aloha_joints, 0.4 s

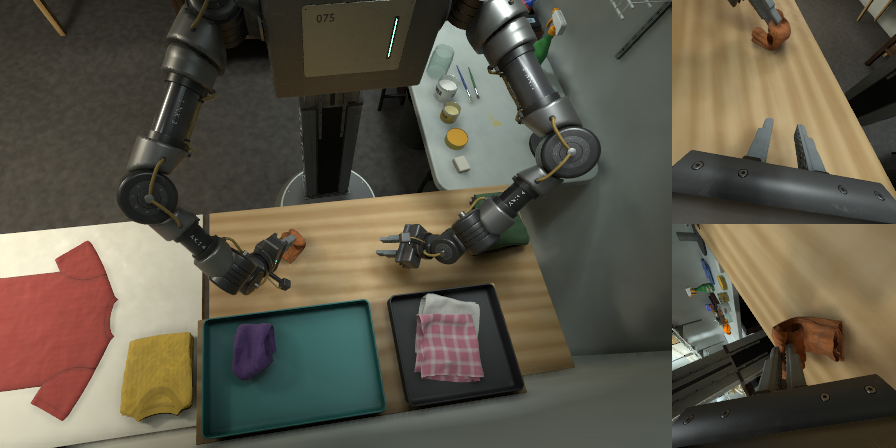R joints 69 32 -118 77 -46 45 -88, 375 -192 857, -57 57 -59, 41 -42 -81, 8. L joints 77 23 -123 86 -25 26 -141, 440 67 883, -33 -61 -72, -88 47 0, 30. Torso joints 864. Base. Camera 734 -165 1831, -37 11 -92, 16 99 5
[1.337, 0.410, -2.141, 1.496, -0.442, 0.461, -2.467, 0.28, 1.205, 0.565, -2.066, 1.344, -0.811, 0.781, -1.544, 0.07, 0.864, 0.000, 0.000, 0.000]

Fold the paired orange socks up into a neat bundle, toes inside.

[1.337, 0.410, -2.141, 1.497, -0.442, 0.461, -2.467, 0.28, 1.188, 0.494, -2.142, 1.146, -0.817, 1.013, -1.643, 0.04, 0.864, 0.000, 0.000, 0.000]
